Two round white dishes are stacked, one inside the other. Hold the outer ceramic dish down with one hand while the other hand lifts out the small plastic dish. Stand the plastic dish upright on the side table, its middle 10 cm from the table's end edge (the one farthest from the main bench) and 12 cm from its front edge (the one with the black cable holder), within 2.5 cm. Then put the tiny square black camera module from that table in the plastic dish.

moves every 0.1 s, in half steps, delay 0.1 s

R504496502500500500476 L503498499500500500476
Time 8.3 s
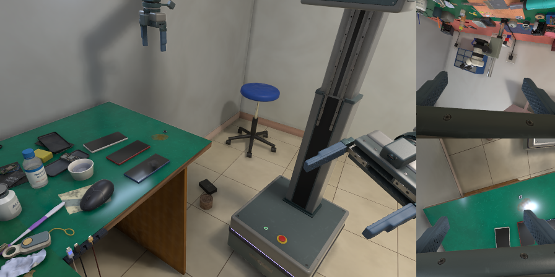C532 R450559515500600500572500430110e494464583 L549564317411529466541518410110e661563401

R494496503498494504500e510532512 L496498507508500502500
R478496502497484510500e519560519 L489500517519498503500
R453500500494468520500e527586526 L472500535538498505500
R423504500492450532500e523578517 L455500555560498507500
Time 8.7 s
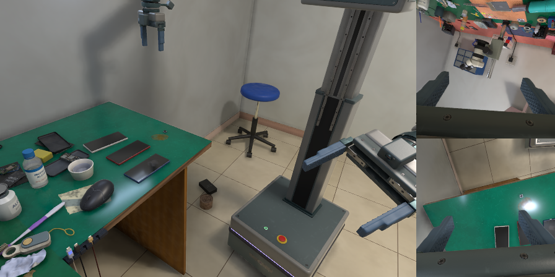C532 R448559515498600499575501434086e495467584 L548565318411530467541524412095e660563401

R402510497493436539500e527602512 L440502570577496509500
R389514491494426545500e530626503 L432504577588496509500
R388522481500422547500 L428506584592496506500
R392528469506420548500 L427504586595498505500
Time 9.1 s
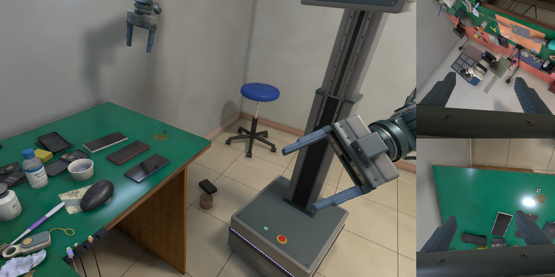C532 R432561514479597490592516463086e499482587 L538566329409537479540559430086e651564404

R399534455512420550500 L428504588596498503500
R409538438519420549500 L428502588597500502500
R418538420525422547500 L428502588597500497500
R428538401531422544500 L428500588596502494500
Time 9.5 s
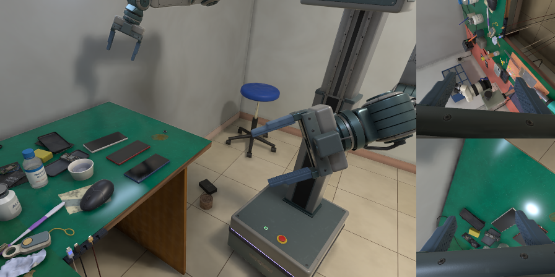C532 R416567507461590483591541507086e504508580 L526567343409541499539587470086e639563407

R440534384535424541500 L427500590594502489500
R451528372538428539500 L428500593593504486500
R462520364538432536500 L428498593594506482500
R472510361538436531500 L428498593593508479500
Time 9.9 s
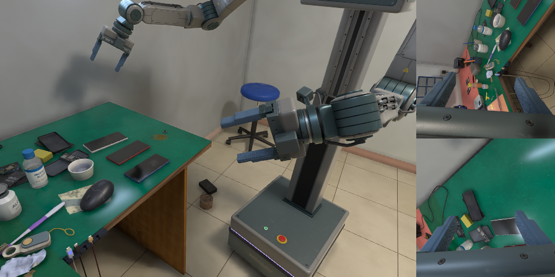C532 R405573489450584480569553550086e505531559 L514567358411540522544588518086e627561409

R480502358537438529500 L430496594592510476500
R488496357536442526500 L429496596591512474500
R493488356534444525500 L429496596589516468500
R499480357534446525500 L430494594585518464500
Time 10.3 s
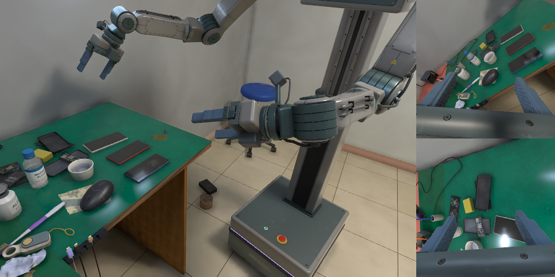C532 R402575467444580478538548579086e505541535 L501567373418534546556562555086e615555409

R503474359533448522500 L430494592582520460500
R508470362533450522500 L435494588576522459500
R513464362532452521500 L446494576564520464500
R516458364532454521500 L460494558549516472500
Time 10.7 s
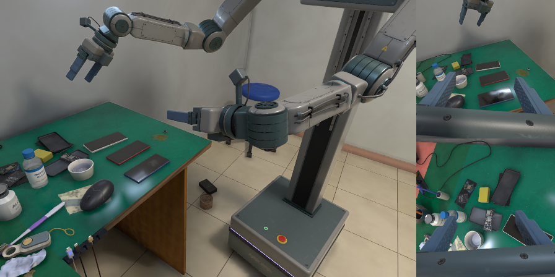C532 R402571444441577476508535593086e506544514 L489567387430524568572520567086e601546406

R520452365532454521500 L478494538530510482500
R523446367532456521500 L490494519516504491500
R527444374530456520500
R526444380528460520500
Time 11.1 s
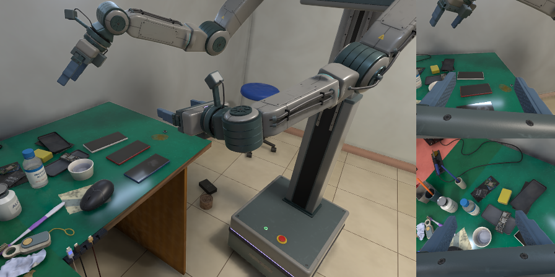C532 R404565423438574474480517597086e508542495 L485567393437517575577500564086e594539402

R522452399525466518500
R517464421518474512500
R513476450511482508500
hold
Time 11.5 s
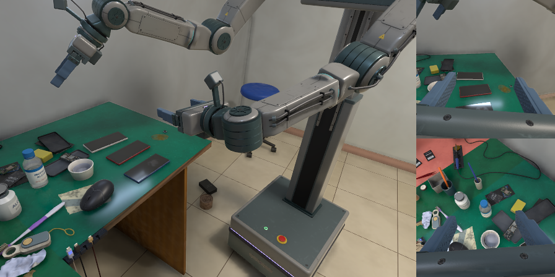C532 R408558407437572472462502592086e510539481 L485567393437517575576500564086e593538402

hold
hold
hold
R503496499
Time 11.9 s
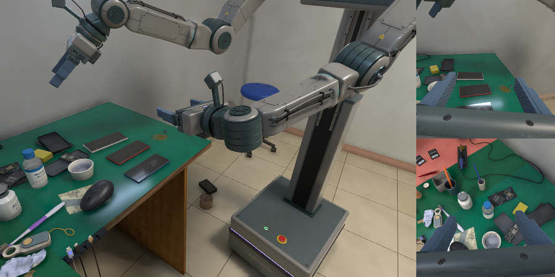C532 R408557405437572471459500591086e510538478 L485567393437517575576500564086e593539402

R503496499
hold
R504494500 L506494501
R506492501
L506494501
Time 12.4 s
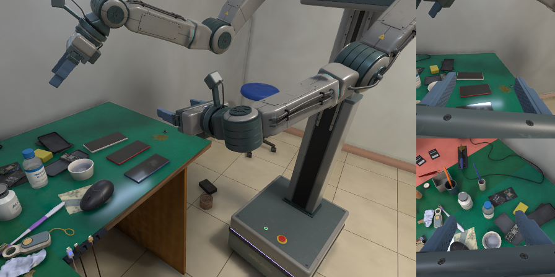C532 R408557404437572471459500591086e510538478 L485567393436517575576500565086e593539402

hold
hold
L504496500
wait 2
R504498500 L504500500
R504506500e498506495 L504508500e495504493
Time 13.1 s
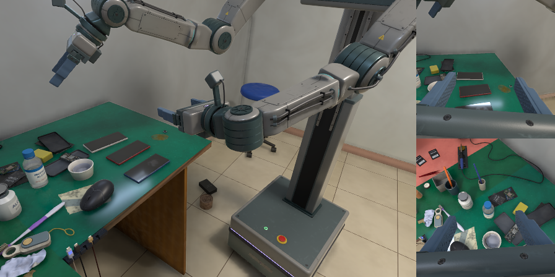C532 R408556404437572471459500591086e510538478 L485566393437517575576500565086e594539403

R504518500e498518495 L504520500e495516493
R503532499e498532495 L504532502e497530494
R502544501e498542495 L502544501e495540493
R502554501e498550495 L502554501e495544493
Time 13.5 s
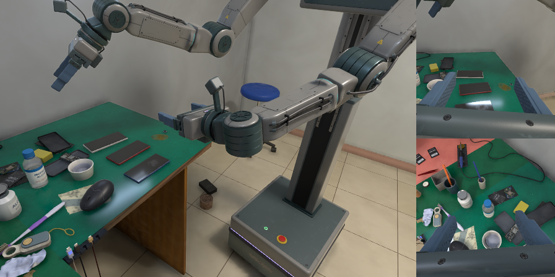C532 R408560404437572471459500591086e510540478 L485570393437517575576500564086e594542402

R502562501e500554496 L502562501e494546490
R502562501e500554496 L504562500e496548491
R504558500e500552496 L504556500e496548491
R504554500e500552496 L504554500e497548494
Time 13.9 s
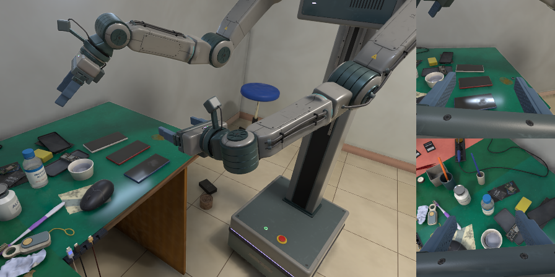C532 R408570404437572471459500591086e510549478 L485581393437517575576500564086e593550402

R504550500e498550495 L504550500e497548494
R503550499e498550495 L504550502e497548494
R502548501e498550495 L504548502e497548494
R502548501e498550495 L504548502e497548494
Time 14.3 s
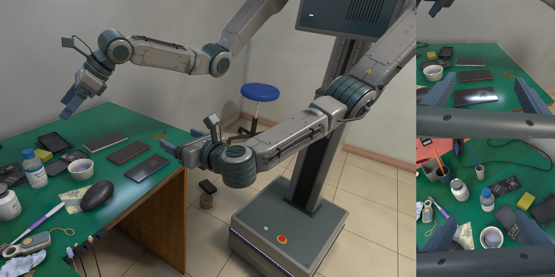C532 R408579404437572471459500591086e510558478 L485589393437517575576500564086e593558402

R504546502e498550495 L504548500e497548494
R504550500e498550495 L504550500e495546493
R504550500e498550495 L504550500e495546493
R503550499e498550495 L502550501e495546493
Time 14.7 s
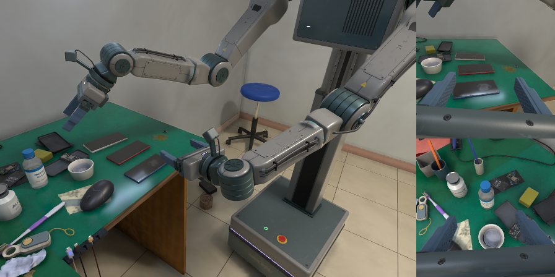C532 R408588404437572471459500591086e510566478 L485598393437517575576500564086e593567402

R502548501e498550495 L502548501e496550495
R502548501e498552495 L502550501e496550495
R502550501e498552495 L504552500e497550494
R504552500e498552495 L504552500e497550494
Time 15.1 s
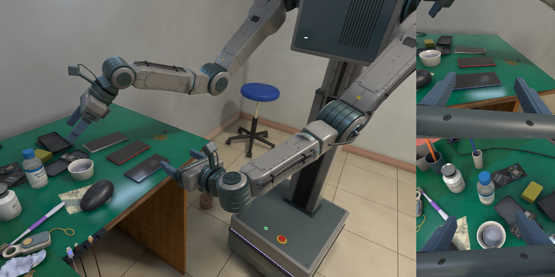C532 R408596404437572471459500591086e510575478 L485607393437517575576500564086e593576402

R504552500e498552495 L504552500e497550494
R504552500e498552495 L504552502e497550494
R502548501e498550495 L504548502e496550495
R502550501e498550495 L502550501e497548494
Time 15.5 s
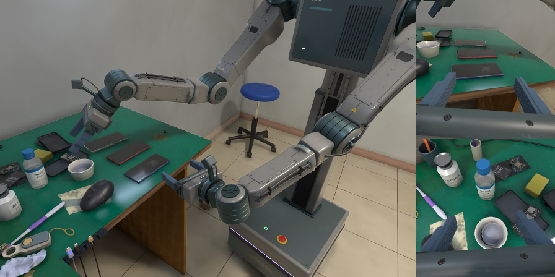C532 R408605404437572471459500591086e510584478 L485616393437517575576500564086e593584402

R502550501e498550495 L502550501e497548494
R502550501e498552495 L503550499e497548494
R503546499e498550495 L504546500e497552496
R503536499e497548494 L504536500e498552499
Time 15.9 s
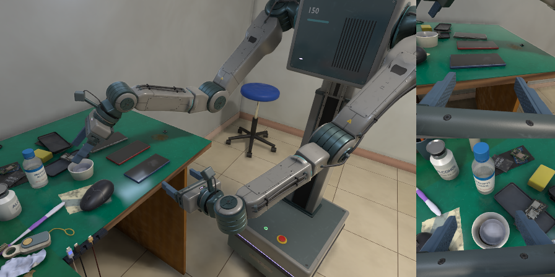C532 R408614404437572471459500591086e510593478 L485624393437517575576500564086e593593402

R503524499e497536494 L504526502e498540499
hold
hold
hold
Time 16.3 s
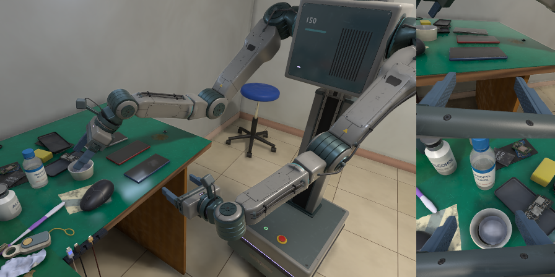C532 R408618404437572471459500591086e510599478 L485628393437517575576500564086e594601402

hold
R503510506503500495500
R502524510506500489500 L503498499
R501540512506500489500
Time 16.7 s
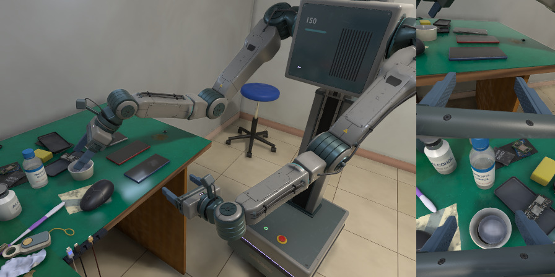C532 R408619405438573472459500591086e510599478 L485629393437517575576500564086e594601402

R498546508505500491500
R498546504
R497540501
R500528500
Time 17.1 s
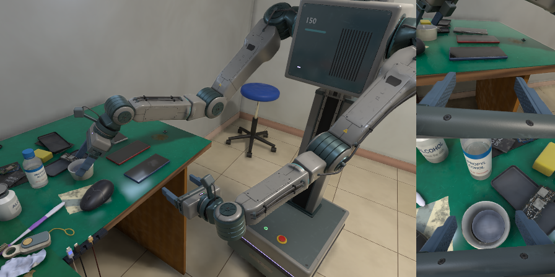C532 R408627406441576474459500591086e509599478 L485629393436517575576500565086e594601402

hold
hold
R503496499502500501496
R503496499
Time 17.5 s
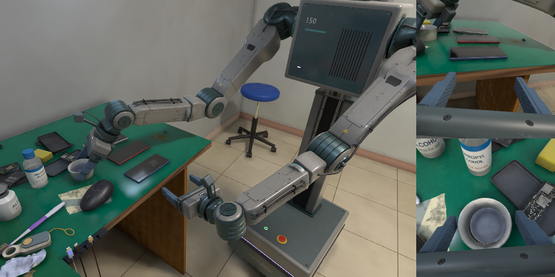C532 R407630406441577474459500591086e509599478 L485629393436517575576500565086e594601402

hold
R502496501500500500500
R502496501
R502496501500500500496
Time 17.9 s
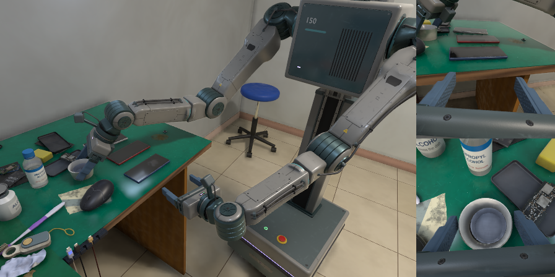C532 R407630406441577474459499591082e509599478 L485629393437517575576500565086e594601402

hold
R502496501500500500496
hold
R502496501500500500496
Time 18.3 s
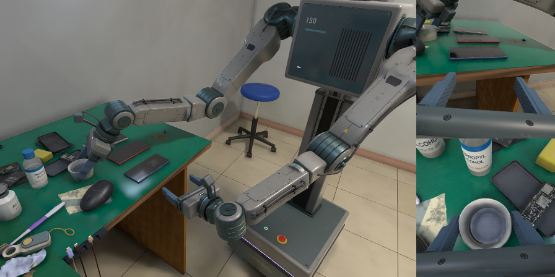C532 R407630406441577474459499591074e509598478 L485629393437517575576500565086e594601402

hold
R504496500499500502496
hold
hold
R503496499500500500500
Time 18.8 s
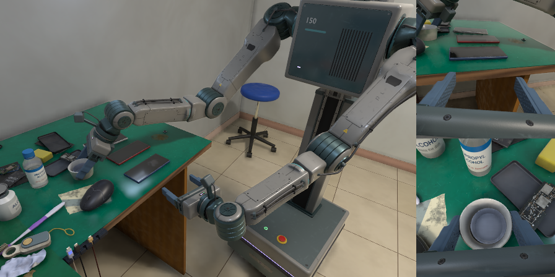C532 R407630406441576474459499591070e509599478 L485629393437517575576500565086e594601402

hold
hold
hold
R502480501
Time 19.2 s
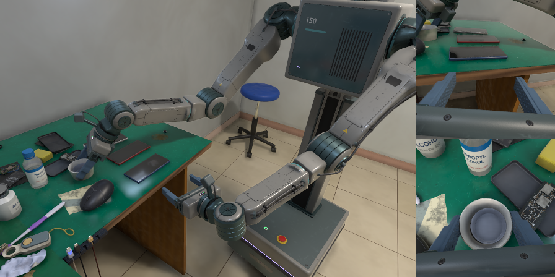C532 R407630406441577474459499591070e509599478 L485629393437517575576500564086e594601402

R504460500
R511430501
R527412501
R561422501500498500500
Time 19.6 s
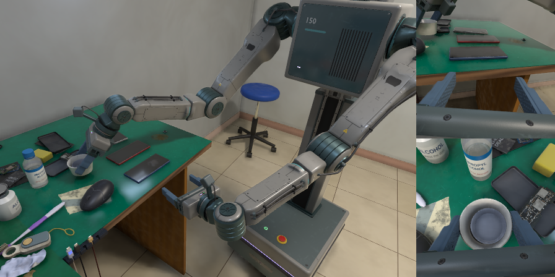C532 R408624406441576474459499591070e509598478 L485629393437517575576500564086e594601402

R597446502500494500500
R623474502500492500500
R636488504500492500500
R641496503500492500500
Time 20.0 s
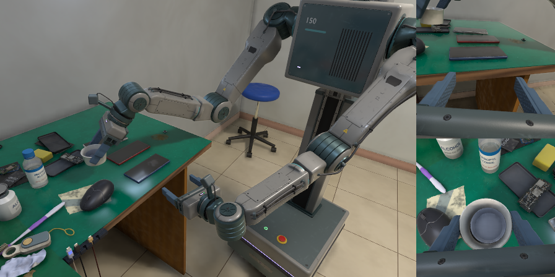C532 R422615406442576472457500590070e514604479 L485629393437517575576500564086e594601402

R641498503500492500500
R641498503500492500500
R643498504
R643500504501494498500
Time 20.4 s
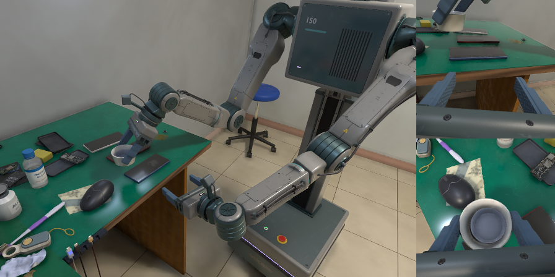C532 R444615407443576470453500588070e530614481 L485629393437517575576500564086e594601402

R639504504501492498500
R621520503
R597542502500494500500 L501498503
R563562502 L493500512
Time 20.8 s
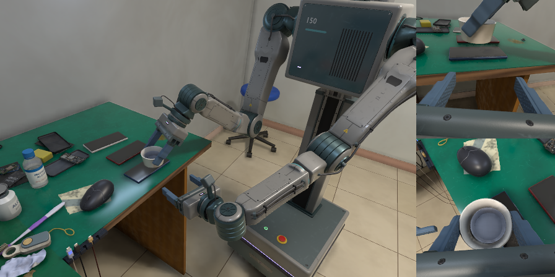C532 R465617407444577468449500586070e549621480 L485629393437517575576500564086e593601402

R533572502 L481502526
R512562502 L465504545
R504548502 L453506559
R502526501 L450506564
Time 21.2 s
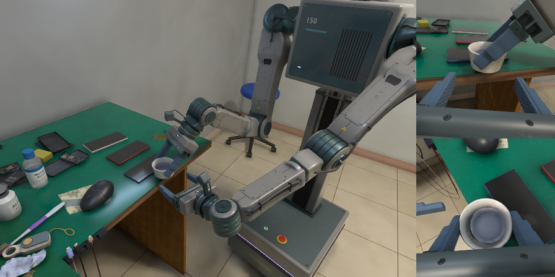C532 R471627407445577467449500586070e559624482 L482630397437517575576500564086e592600403

L455502560
L465502549
L472498540
hold
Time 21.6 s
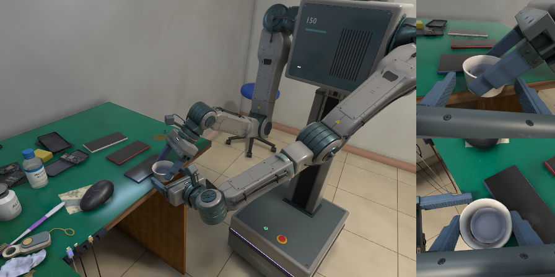C532 R471630407445576467448500586070e560624484 L474631406437517575576500564086e586595406

L492498514
hold
L502496501499500502496
hold
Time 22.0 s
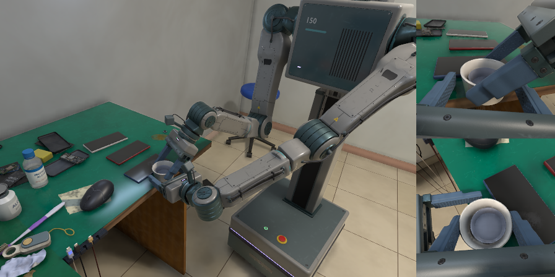C532 R471630407445576467448499586070e560624484 L472631409437517575576500564086e584593407

hold
L504498502500500500496
hold
L502498501500500500496
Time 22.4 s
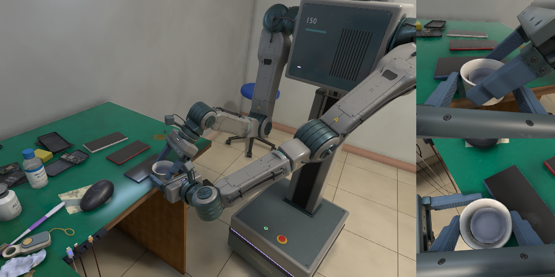C532 R471630407445576467448499586070e560624484 L472631409436517575576500564078e584593407

L502496501
L502496501500500500496
hold
L504496502500500500496
